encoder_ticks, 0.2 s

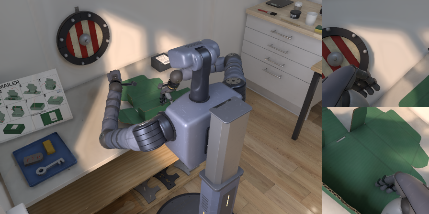R joints 79 49 -96 114 58 -69 71, 485 -165 33, -26 5 -96, 96 3 -26, 94, tips 15 -6 124, 21 103 125, 4 104 125, -12 103 122, -28 102 103. L joints 51 13 -45 75 18 -32 27, 749 4 141, 56 -31 -77, -71 30 -63, 36, tips 15 -21 125, 21 -72 126, 4 -73 125, -13 -73 122, -27 -75 109. Torso joints 629. Base. Camera -621 634 1143, 64 -43 -64, -58 -81 -3
2952,2610,953,3339,2712,1266,2853,94,15,-6,124,21,103,125,4,104,125,-12,103,122,-28,102,103,2626,2198,1537,2896,2258,1686,2352,36,15,-21,125,21,-72,126,4,-73,125,-13,-73,122,-27,-75,109,629,0,0,2048

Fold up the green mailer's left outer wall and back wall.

2942,2602,948,3309,2755,1276,2823,95,15,-5,123,21,103,125,6,107,128,-12,104,122,-28,102,103,2656,2196,1535,2854,2407,1616,2295,36,15,-21,124,21,-73,126,4,-73,125,-13,-73,122,-28,-75,109,627,0,0,2048
